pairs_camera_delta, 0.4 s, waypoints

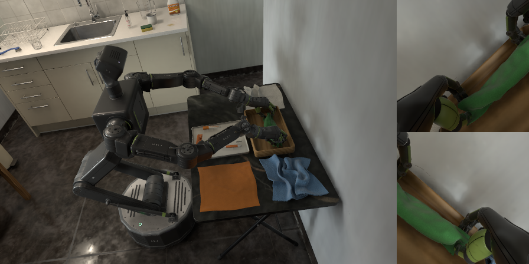R 391 49 1365, 54 63 56, 84 -47 -27, 25, tips 15 27 124, 24 67 126, 6 67 125, -10 41 62, -21 39 57. L 383 -91 1524, 53 63 57, -84 30 45, 25, tips 15 -27 124, 24 -67 125, 6 -68 125, -10 -41 61, -22 -39 56. Base. Camera 1029, -15 -73 -66

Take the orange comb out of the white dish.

R: position x=+1 y=-1 z=-3 grip=+4 thumb thumb_x=+0 thumb_y=-3 thumb_z=+0 index index_x=+0 index_y=+1 index_z=+0 middle middle_x=+0 middle_y=+1 middle_z=+0 ring ring_x=+0 ring_y=+0 ring_z=+3 little little_x=+0 little_y=+1 little_z=+2 | L: position x=+1 y=-3 z=-2 rotation rx=+0.3 ry=-0.1 rz=+0.1 grip=+3 thumb thumb_x=+0 thumb_y=+2 thumb_z=+0 index index_x=+0 index_y=-1 index_z=+0 middle middle_x=+0 middle_y=-1 middle_z=+0 ring ring_x=+0 ring_y=+0 ring_z=+3 little little_x=+1 little_y=+0 little_z=+3 | base forward=+0 left=+0 turn_left=+0.0
